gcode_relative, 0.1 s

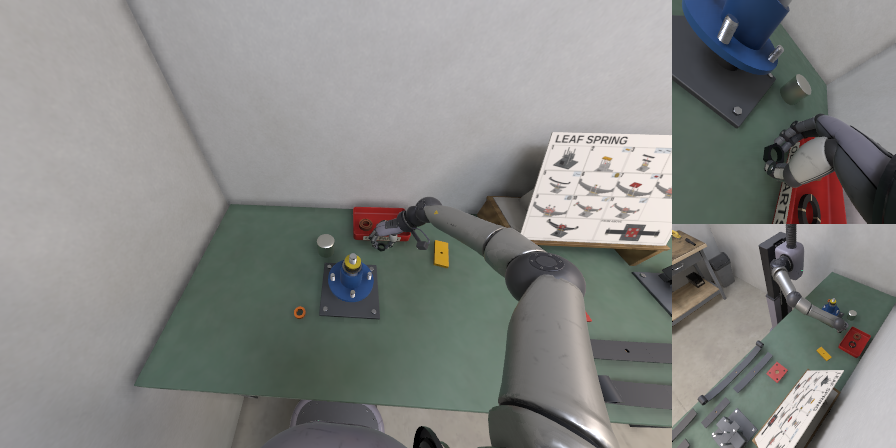R 575 -114 43, 0 0 -100, 15 99 0, 22, tips 13 23 104, 20 57 105, 6 57 105, -8 35 47. Base. Head 4 49. Camera 130 4 646, 66 5 -75, 7 -100 0

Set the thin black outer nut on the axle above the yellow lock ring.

G91 G1 X-0.5 Y0.1 Z29.6 A0.0 B0.0 C3.8 S7.4
M100 (ring) 0.0 0.9 -0.8
